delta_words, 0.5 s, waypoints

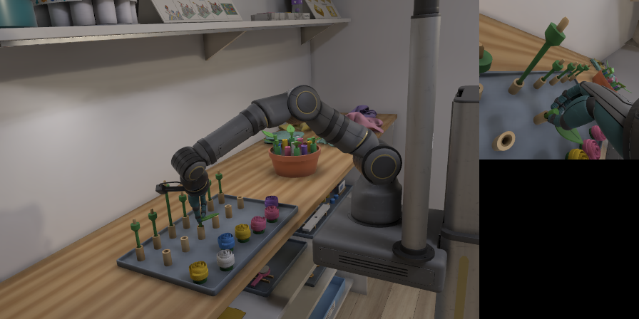R -145 454 966, -1 100 2, 8 -1 100, 8, tips 13 29 104, 20 50 105, 5 49 105. Base. Camera 524, -2 30 95, 100 8 0

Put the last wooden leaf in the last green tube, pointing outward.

R right 2 up 60 away 9 ccw 1 close 8t501506498i500496499m500496499 B500500500
